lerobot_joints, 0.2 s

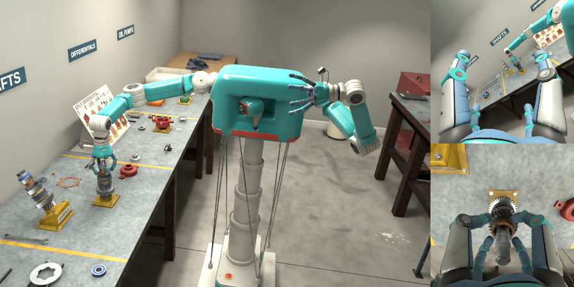R joints 31 75 -32 71 80 -84 -140, 432 -610 155, 1 0 -100, -73 68 -1, 52, tips 0 -31 123, 31 0 123, 0 34 123, -31 0 123. L joints 54 41 -3 108 -66 71 -104, 417 116 566, 2 -99 -14, -99 -4 12, 126, tips 0 73 123, 73 0 123, 0 -73 123, -73 0 123. Torso joints 558. Base. Camera 1703 16 957, -90 -11 -43, -15 99 6
{"right_j1.pos": 31.1, "right_j2.pos": 75.1, "right_j3.pos": -31.7, "right_j4.pos": 70.6, "right_j5.pos": 80.4, "right_j6.pos": -84.5, "right_j7.pos": -139.6, "right_grip.pos": 41, "right_thumb_x.pos": 0.0, "right_thumb_y.pos": -31.3, "right_thumb_z.pos": 122.6, "right_index_x.pos": 31.3, "right_index_y.pos": 0.0, "right_index_z.pos": 122.8, "right_middle_x.pos": 0.0, "right_middle_y.pos": 34.2, "right_middle_z.pos": 123.0, "right_ring_x.pos": -31.4, "right_ring_y.pos": 0.0, "right_ring_z.pos": 122.7, "left_j1.pos": 54.2, "left_j2.pos": 40.7, "left_j3.pos": -3.0, "left_j4.pos": 108.1, "left_j5.pos": -66.3, "left_j6.pos": 71.3, "left_j7.pos": -103.6, "left_grip.pos": 100, "left_thumb_x.pos": 0.0, "left_thumb_y.pos": 72.7, "left_thumb_z.pos": 123.1, "left_index_x.pos": 72.8, "left_index_y.pos": 0.0, "left_index_z.pos": 123.1, "left_middle_x.pos": 0.0, "left_middle_y.pos": -72.8, "left_middle_z.pos": 123.1, "left_ring_x.pos": -72.8, "left_ring_y.pos": 0.0, "left_ring_z.pos": 123.1, "t1.pos": 557.6, "forward.pos": 0.0, "left.pos": 0.0, "turn_left.pos": 0.0}

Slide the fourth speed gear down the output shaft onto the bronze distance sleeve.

{"right_j1.pos": 31.2, "right_j2.pos": 75.2, "right_j3.pos": -31.6, "right_j4.pos": 70.6, "right_j5.pos": 80.5, "right_j6.pos": -84.6, "right_j7.pos": -139.7, "right_grip.pos": 40, "right_thumb_x.pos": 0.0, "right_thumb_y.pos": -31.6, "right_thumb_z.pos": 122.7, "right_index_x.pos": 31.0, "right_index_y.pos": 0.0, "right_index_z.pos": 122.9, "right_middle_x.pos": 0.0, "right_middle_y.pos": 33.0, "right_middle_z.pos": 122.7, "right_ring_x.pos": -31.8, "right_ring_y.pos": 0.0, "right_ring_z.pos": 122.8, "left_j1.pos": 54.2, "left_j2.pos": 40.7, "left_j3.pos": -3.1, "left_j4.pos": 108.1, "left_j5.pos": -66.3, "left_j6.pos": 71.3, "left_j7.pos": -103.6, "left_grip.pos": 100, "left_thumb_x.pos": 0.0, "left_thumb_y.pos": 72.7, "left_thumb_z.pos": 123.1, "left_index_x.pos": 72.8, "left_index_y.pos": 0.0, "left_index_z.pos": 123.1, "left_middle_x.pos": 0.0, "left_middle_y.pos": -72.8, "left_middle_z.pos": 123.1, "left_ring_x.pos": -72.8, "left_ring_y.pos": 0.0, "left_ring_z.pos": 123.1, "t1.pos": 557.6, "forward.pos": 0.0, "left.pos": 0.0, "turn_left.pos": 0.0}
